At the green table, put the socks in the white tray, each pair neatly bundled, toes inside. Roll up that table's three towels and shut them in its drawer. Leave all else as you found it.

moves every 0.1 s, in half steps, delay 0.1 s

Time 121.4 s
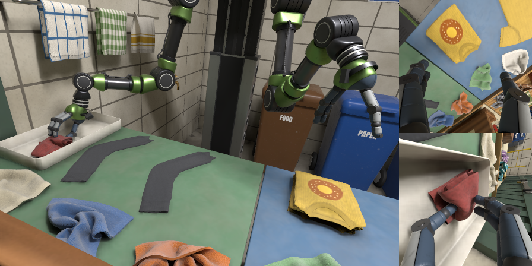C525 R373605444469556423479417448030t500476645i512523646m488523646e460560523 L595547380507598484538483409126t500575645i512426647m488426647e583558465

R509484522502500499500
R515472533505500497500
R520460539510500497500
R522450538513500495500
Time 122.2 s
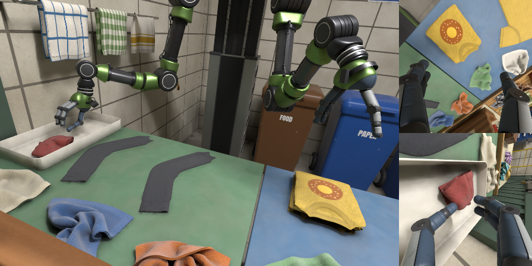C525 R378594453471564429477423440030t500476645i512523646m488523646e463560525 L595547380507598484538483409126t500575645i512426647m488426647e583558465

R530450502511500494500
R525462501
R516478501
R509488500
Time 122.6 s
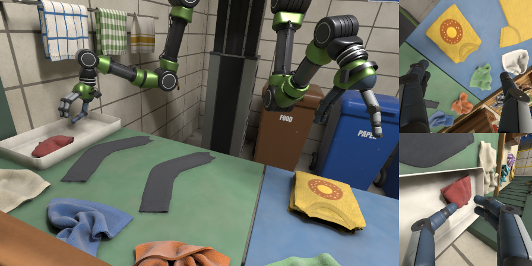C525 R382587453473569433474427436030t500476645i512523646m488523646e463560524 L595547380507598484538483409126t500575645i512426647m488426647e583558465

hold
hold
hold
hold
R501498502501498502500
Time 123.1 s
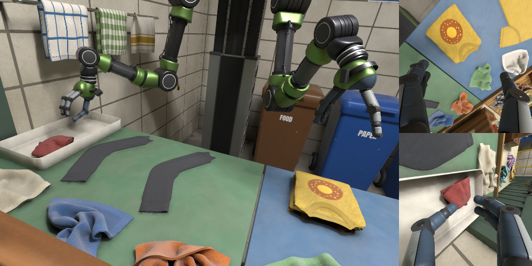C525 R383586453473569433474428436030t500476645i512523646m488523646e463560524 L595547380507598484538483409126t500575645i512426647m488426647e583558465

hold
R503496501502494504500
R505494502503490505500
R507490501506484508500
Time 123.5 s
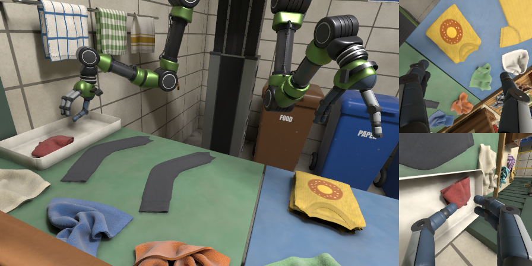C525 R383586453474569433477428435030t500476645i512523646m488523646e463560524 L595547380507598484538483409126t500575645i512426647m488426647e583558465

R510488502507480510500
R514486502509474513500
R519486502513470516500
R524486503514464518500
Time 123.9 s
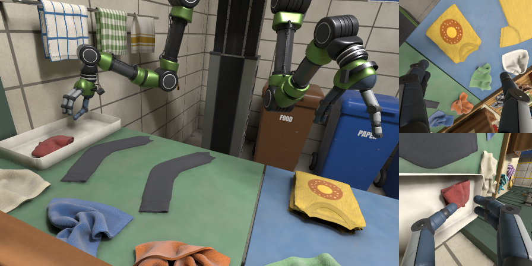C525 R385584453478571433491430429030t500476645i512523646m488523646e463560524 L595547380507598484538483409126t500575645i512426647m488426647e583558465

R528486506516460519500
R531488509518458518500
R534492509520458517500
R537494510521458514500
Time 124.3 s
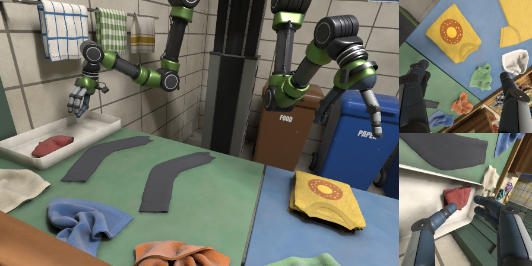C525 R390582454486576436514438423030t500476645i512523646m488523646e465561524 L595547380507598484538483409126t500575645i512426647m488426647e583558465

R539498514521458514500
R541500515520458512500
R544500516520460512500
R544502516521460510500
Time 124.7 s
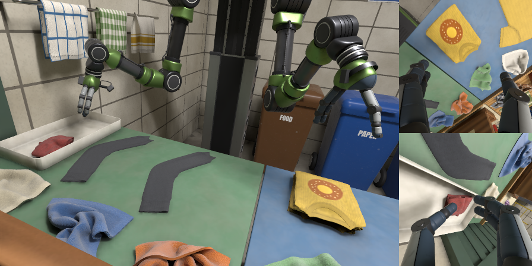C525 R397582456494582443537449423030t500476645i512523646m488523646e468561525 L595547380507598484538483409126t500575645i512426647m488426647e583558465

R547504516520460508500
R547506516521460505500
R549506515520460503500
R550508515520460503500
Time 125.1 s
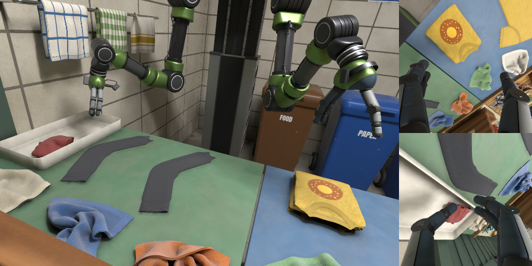C525 R404583458503588452556459428030t500476645i512523646m488523646e471562526 L595547380507598484538483409126t500575645i512426647m488426647e583558465

R553510515517460502500
R555510514516460501500
R555510514515460499500
R552512514515460499500
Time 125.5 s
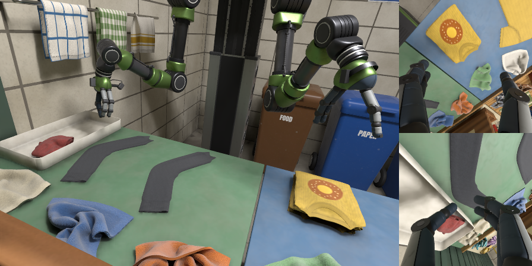C525 R413585461511592463571466438030t500476645i512523646m488523646e474562528 L595547380507598484538483409126t500575645i512426647m488426647e583558465

R552514514514458502500
R549516513513458503500
R549518513512456505500
R546518515512456505500
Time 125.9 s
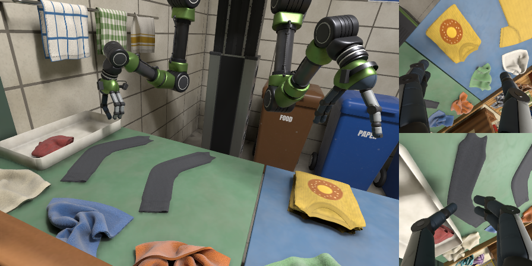C525 R421588463518595474584471454030t500476645i512523646m488523646e477562531 L595547380507598484538483409126t500575645i512426647m488426647e583558465

R545518513510456506500
R541520515509454509500
R540522513507454510500
R539524514507454510500
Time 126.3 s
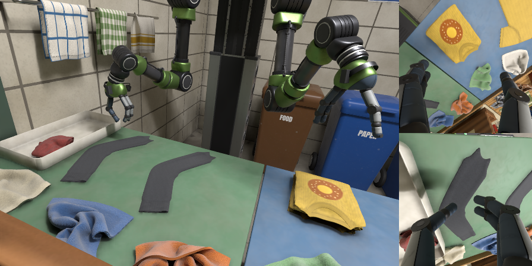C525 R428591465519597484594477476030t500476645i512523646m488523646e481562536 L595547380507598484538483409126t500575645i512426647m488426647e583558465

R538524512508454512500
R538524512506454512500
R538524512505452513500
R536524513505452513500
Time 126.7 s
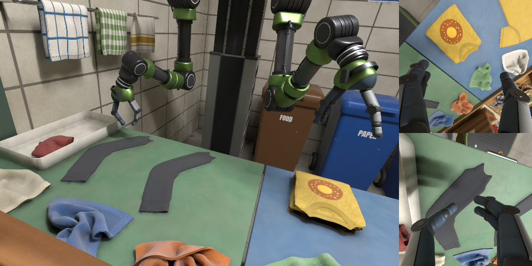C525 R434595467515599493599484500030t500476645i512523646m488523646e485562543 L595547380507599484538483409126t500575645i512426647m488426647e583558465

R536526513503452514500
R535526511503454514500
R535526511501454515500
R533526512502456512500
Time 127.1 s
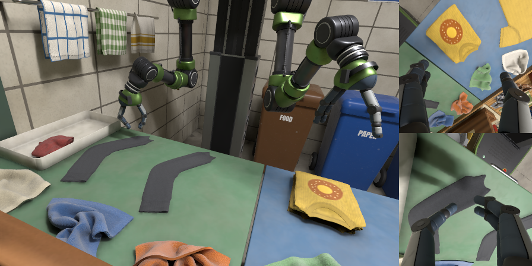C525 R440599469509600498596492526030t500476645i512523646m488523646e488561551 L595547380507599484538483409126t500575645i512426647m488426647e583558465

R533524512502458512500
R530520509501464511500
R525518510500470509500
R520514508499476507500
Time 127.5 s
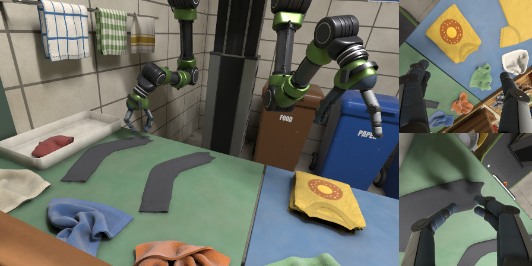C525 R445603470502600500589498546030t500476645i512523646m488523646e489559558 L595547380507599484538483409126t500575645i512426647m488426647e583558465

R514510506498482505500
R509506504
R506504503498494501500
hold
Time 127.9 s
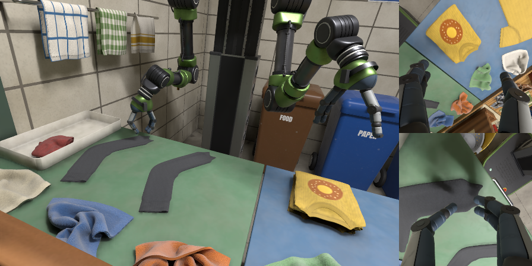C525 R447605471500600500585500553030t500476645i512523646m488523646e489558561 L595547380507599484538483409126t500575645i512426647m488426647e583558465

R502500504
hold
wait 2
R501508502
R501518502
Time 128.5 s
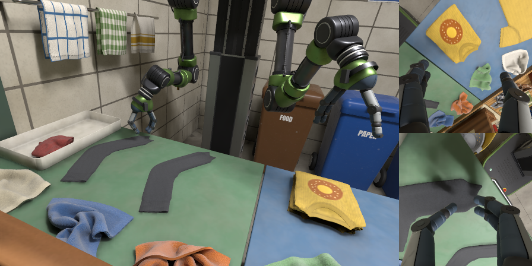C525 R447605471500600500584500553030t500476645i512523646m488523646e489558562 L595547380507599484538483409126t500575645i512426647m488426647e583558465

R501532502
R499538503
R499538503
R498534501
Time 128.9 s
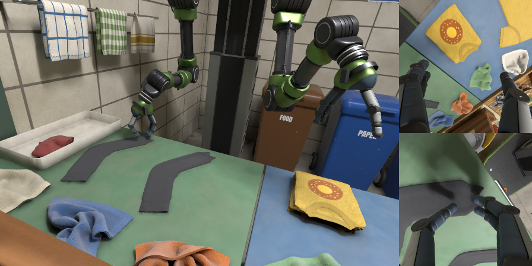C525 R447610471500600500584500554030t500476645i512523646m488523646e489558562 L595547380507599484538483409126t500575645i512426647m488426647e583558465

hold
R500512500
hold
R501500502
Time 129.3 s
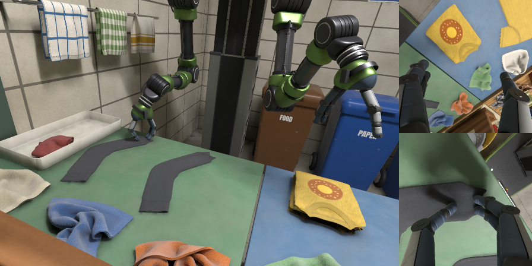C525 R447613471500600500585500553030t500476645i512523646m488523646e489558562 L595547380507598484538483409126t500575645i512426647m488426647e583558465

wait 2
Rt500504500i500495500m500495500
hold
Rt500504500
Rt500504500i500495500m500495500
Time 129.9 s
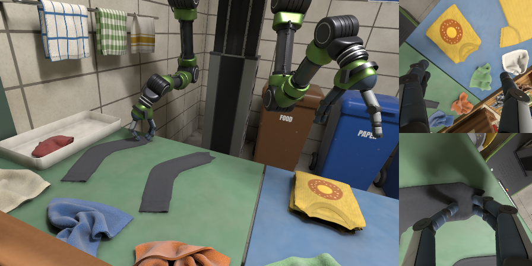C525 R447613471500600500585500553023t500479645i512519646m488519646e489558562 L595547380507599484538483409126t500575645i512426647m488426647e583558465

Rt500504500m500495500
Rt500504500i500495500m500495500
Rt500504500i500495500m500495500
Rt500504500i500495500m500495500
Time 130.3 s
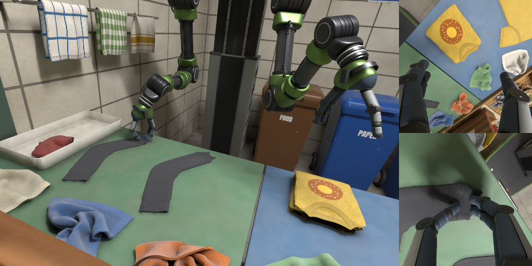C525 R447613471500600500585500553013t500484645i512514647m488514647e489558562 L595547380507599484538483409126t500575645i512426647m488426647e583558465

Rt500504500i500495500m500495500
Rt500504500i500495500m500495500
Rt500504500i500495500m500495500
Rt500505500i500495500m500495500
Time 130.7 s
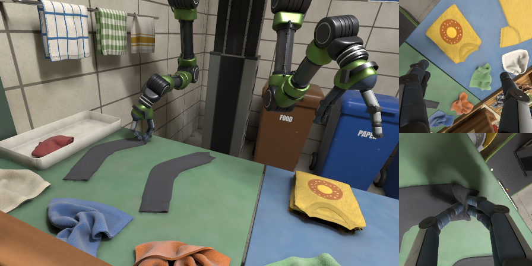C525 R447613471500600500585500553003t500488645i512509647m488508647e489558562 L595547380507599484538483409126t500575645i512426647m488426647e583558465

Rt500505500i500495500m500495500
Rt500505500i500495500m500495500
Rt500505500i500495500m500494500
Rt500506499i500495499
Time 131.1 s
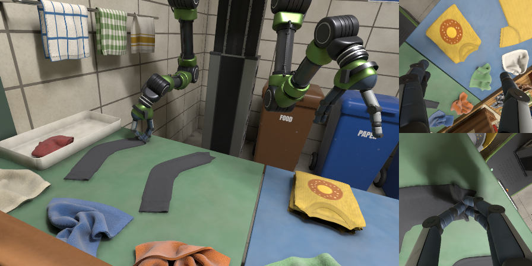C525 R447613471500600500584500553000t500491647i512504648m488505648e489558562 L595547380507598484538483409126t500575645i512426647m488426647e583558465

Rt500505498i500496498m500495498
Rt500510496i500492497m500491496
Rt500514493i500489495m500488494
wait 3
R499500503
R498498501
R496494502
R496490500
R493484499
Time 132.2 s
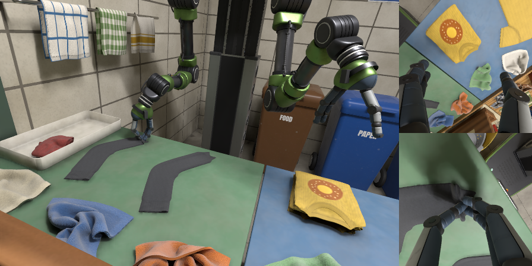C525 R446613471500600500584500554000t500492646i512503647m488504648e489558562 L595547380507599484538483409126t500575645i512426647m488426647e583558465

R492478497
R488470495
R485464492
R481454490
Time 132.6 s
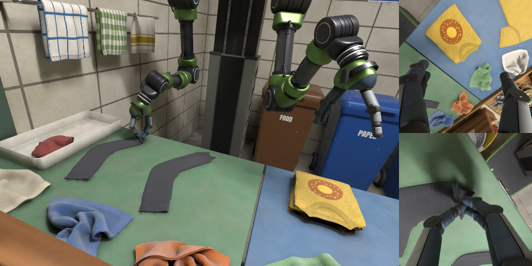C525 R445608470500600500585500553000t500492646i512503647m488504648e489558560 L595547380507598484538483409126t500575645i512426647m488426647e583558465

R477446487
R474436484
R470430482
R465422475
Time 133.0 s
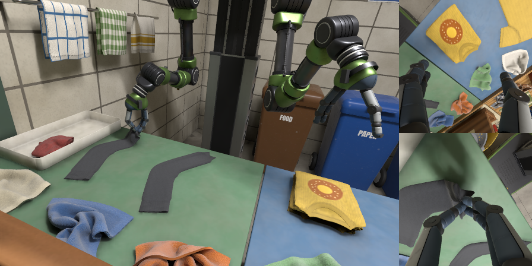C525 R441599467500600499584500553000t500492646i512503647m488504648e489560555 L595547380507598484538483409126t500575645i512426647m488426647e583558465

R459416474
R457410468
R453406466
R450404460
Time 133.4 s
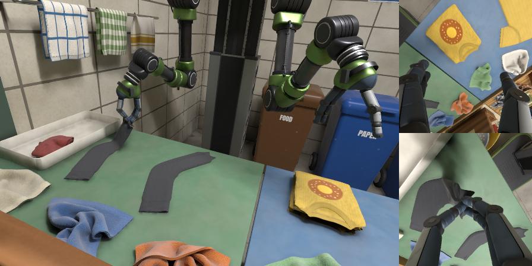C525 R434585462500600499585500553000t500492646i512503647m488504648e484562543 L595547380507598484538483409126t500575645i512426647m488426647e583558465

R449402459500502500500
R454402454
R460402453
R467400449501502502500
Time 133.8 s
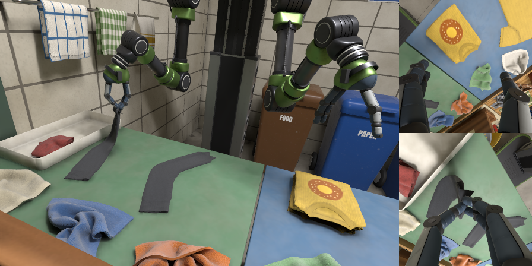C525 R426570454500600499585500553000t500492646i512503647m488504648e476562527 L595547380507598484538483409126t500575645i512426647m488426647e583558465

R472396447
R477390442499502503500
R478386439497502504500
R481382438496502505500
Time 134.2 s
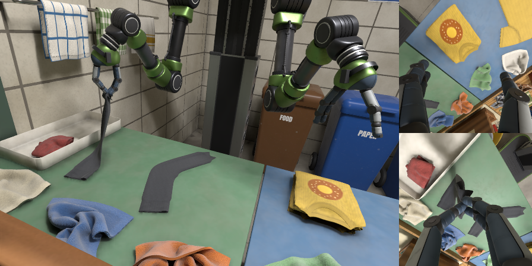C525 R422553445499600499585501552000t500492646i512503647m488504648e466558509 L595547380507598484538483409126t500575645i512426647m488426647e583558465

R481382438497502506500
R483384437497500506500
R485388436497500506500
R488398437497500506500
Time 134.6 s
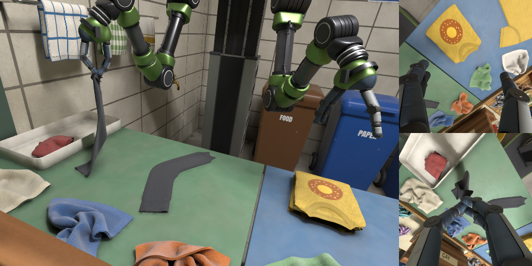C525 R419534434495600497586505551000t500492646i512503647m488504648e459549491 L595547380507598484538483409126t500575645i512426647m488426647e583558465

R489410436497502506500
R491426439496502505500
R496442439
R511456434
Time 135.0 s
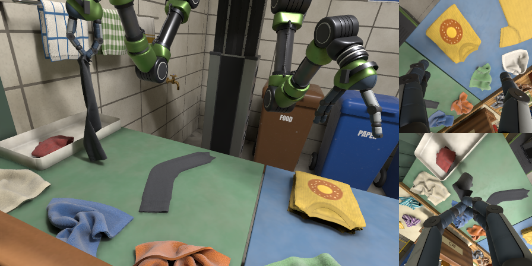C525 R417521424493600496586508550000t500492646i512503647m488504648e455539478 L595547380507598484538483409126t500575645i512426647m488426647e583558465

R529466426
R554472418498502501500
R575476414
R591482410
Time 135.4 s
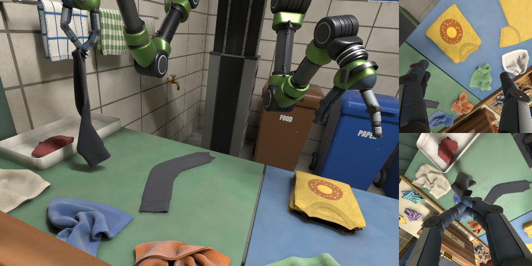C525 R424516411493600496586509550000t500492646i512503647m488504648e459533469 L595547380507598484538483409126t500575645i512426647m488426647e583558465

R601486412
R600490419500502500500
R597494425
R593498432
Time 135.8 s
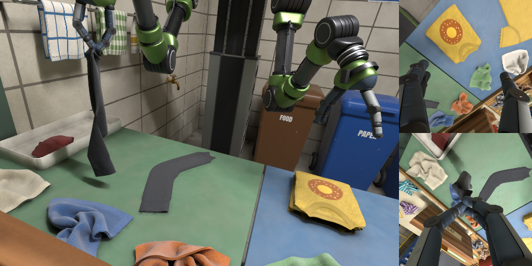C525 R440515397492600496587509549000t500492646i512503647m488504648e468527462 L595547380507598484538483409126t500575645i512426647m488426647e583558465

R590504435501502497500
R588506439500502496500
R585508443502502495500
R581508447502500495500
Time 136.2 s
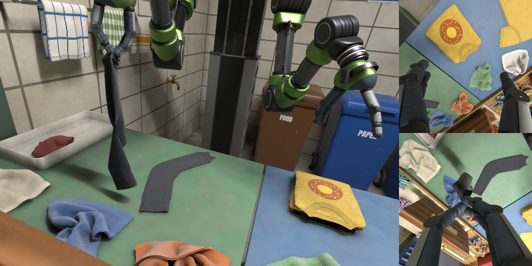C525 R454516386494600497587507548000t500492646i512503647m488504648e476522458 L595547380507599484538483409126t500575645i512426647m488426647e583558465

R575510454502500495500
R569512460502500495500
R561512466502502495500
R553510472502502495500
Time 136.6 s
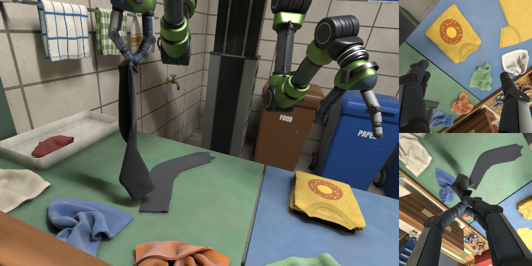C525 R466518378496600499588504548000t500492646i512503647m488504648e482518454 L595547380507599484538483409126t500575645i512426647m488426647e583558465

R547510478
R538508483500500496500
R529506487
R520506492
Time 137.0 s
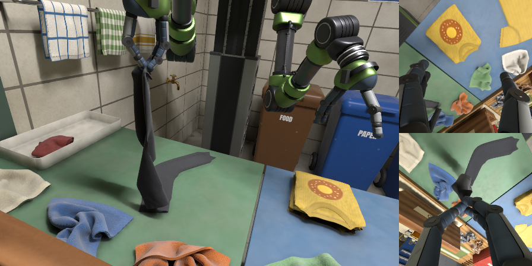C525 R473519375499600499588502548000t500492646i512503647m488504648e485515453 L595547380507599484538483409126t500575645i512426647m488426647e583558465

R515504494501500497500
R510502497
R506500499
hold
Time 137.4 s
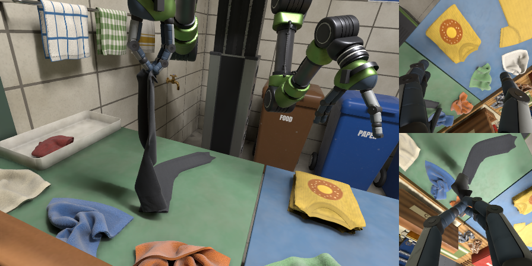C525 R475520373500600500588500548000t500492646i512503647m488504648e486514453 L595547380507599484538483409126t500575645i512426647m488426647e583558465

hold
hold
hold
hold
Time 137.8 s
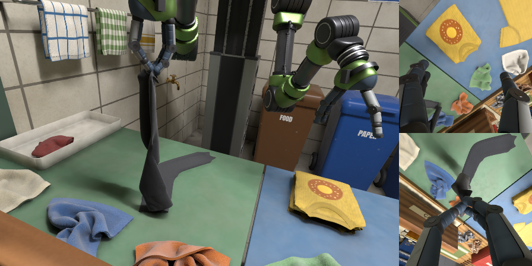C525 R476520373500600500588500548000t500492646i512503647m488504648e486514453 L595547380507599484538483409126t500575645i512426647m488426647e583558465

R498498505
R497498506
hold
R496498505
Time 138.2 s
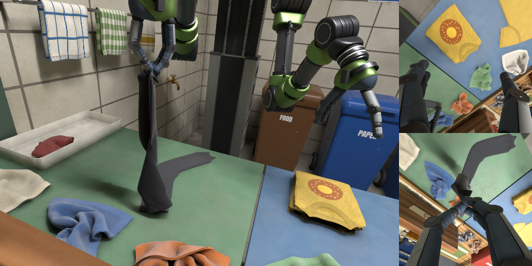C525 R476520374500600500588500548000t500492646i512503647m488504648e486514453 L595547380507599484538483409126t500575645i512426647m488426647e583558465

hold
hold
hold
hold
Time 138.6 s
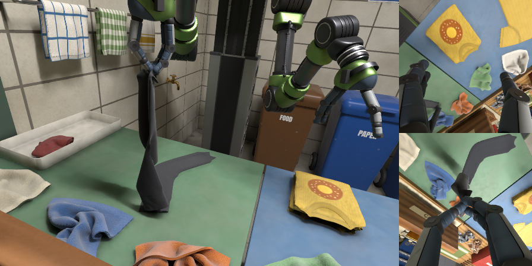C525 R475520374500600500588500548000t500492646i512503647m488504648e486514453 L595547380507599484538483409126t500575645i512426647m488426647e583558465

hold
hold
hold
hold
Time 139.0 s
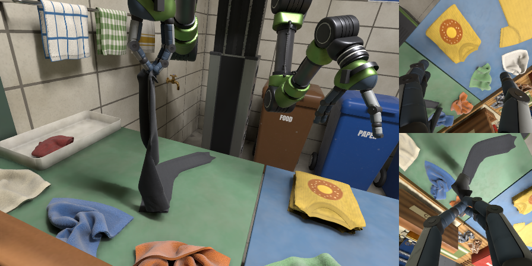C525 R475520374500600500588500548000t500492646i512503647m488504648e486514453 L595547380507599484538483409126t500575645i512426647m488426647e583558465

R499500503
R499502503
R497506504
R498512505
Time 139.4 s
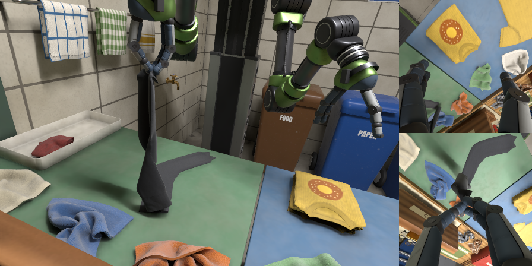C525 R475521374500600500588500548000t500492646i512503647m488504648e486515453 L595547380507599484538483409126t500575645i512426647m488426647e583558465

R497520506500498500500
R497528508
R497536511
R498540514500498500500
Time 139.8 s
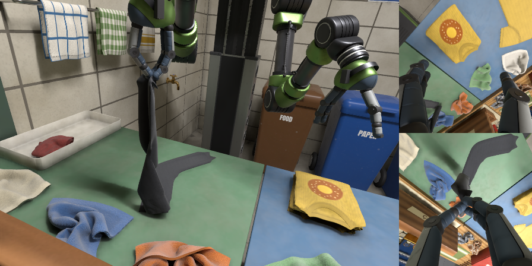C525 R475525374500600500588500548000t500492646i512503647m488504648e486517455 L595547380507599484538483409126t500575645i512426647m488426647e583558465

R498540519
R499542523500496500500
R499538530
R501538538500496500500
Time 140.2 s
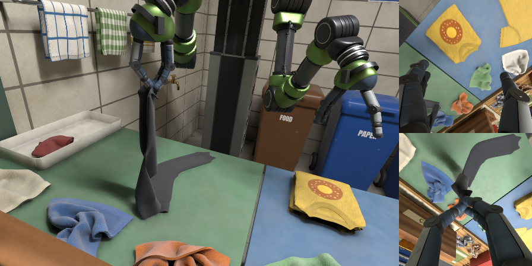C525 R475532377500600500587500550000t500492646i512503647m488504648e485523458 L595547380507599484538483409126t500575645i512426647m488426647e583558465

R503534546
R503532550500496500500
R505532554
R505532554
